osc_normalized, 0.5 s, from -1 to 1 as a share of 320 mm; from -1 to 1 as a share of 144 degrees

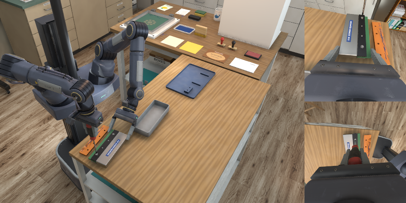R 534 -237 185, 0 0 -100, -94 -34 0, 29. L 503 -81 24, 26 -78 -58, -95 -32 0, 96. Camera 1221 -571 996, -53 53 -66, 71 71 1

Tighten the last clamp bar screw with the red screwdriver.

[0.000, -0.001, -0.027, 0.001, -0.002, 0.180, 1.00, 0.000, 0.000, 0.000, 0.000, 0.000, 0.000, -0.59]
